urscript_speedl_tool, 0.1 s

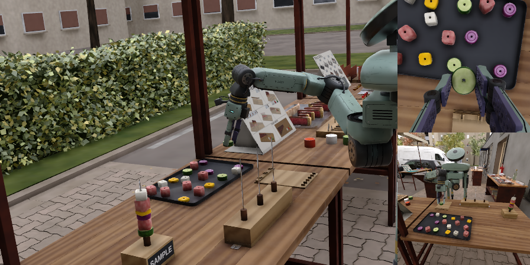R 72 462 1697, -27 95 13, 44 0 90, 34. Base. Camera 1437, -2 24 97, 100 9 0

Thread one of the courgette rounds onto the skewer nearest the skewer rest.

speedl(in_tool([-0.108, -0.137, -0.145, 0.10, 0.01, -0.32]), a=5)
rq_move(255)
set_base([0.000, 0.000, 0.00])
